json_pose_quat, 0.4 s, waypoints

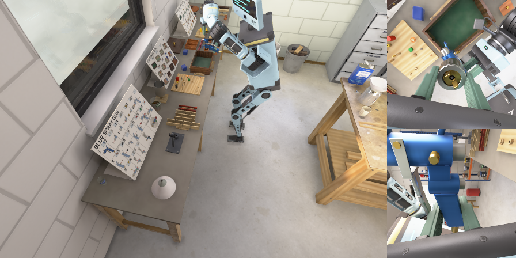R 360 -53 1046, -7 99 -8, 25 -6 -97, 28. L 440 -71 1182, 0 -1 -100, -83 -56 1, 44. Base. Camera 255 1608 2079, 10 -60 -79, -98 -18 1
{"right": {"position": [0.360, -0.053, 1.046], "rotation": [0.677, -0.724, -0.117, -0.060], "gripper": 0.028}, "left": {"position": [0.440, -0.071, 1.182], "rotation": [0.005, 0.883, -0.469, 0.004], "gripper": 0.044}, "base": [0.000, 0.000, 0.000]}

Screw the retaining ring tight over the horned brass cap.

{"right": {"rotation": [0.678, -0.723, -0.118, -0.061], "gripper": 0.000}, "left": {"position": [0.438, -0.071, 1.182], "gripper": 0.037}}
